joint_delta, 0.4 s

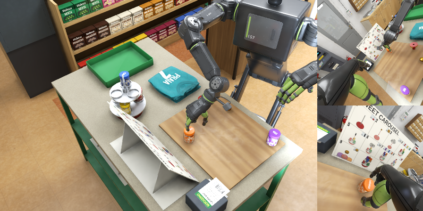R joints 99 6 -117 74 -112 74 -73, 600 -42 938, 1 1 -100, 85 -53 0, 42, tips 15 8 124, 15 86 125, 6 44 74, -10 40 66, -21 39 60. L joints 94 61 -56 99 98 -90 2, 466 273 1202, -1 0 -100, -77 64 0, 96, tips 15 12 123, 21 -106 124, 4 -106 125, -13 -107 122, -28 -104 102. Torso joints 440. Base. Camera 1328 368 1955, -53 -44 -73, -60 80 -6

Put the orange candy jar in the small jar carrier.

R482528485496480469490499t500502500i500498500m500500500r500500500l500500500 L500501500500500500499500 B500500500
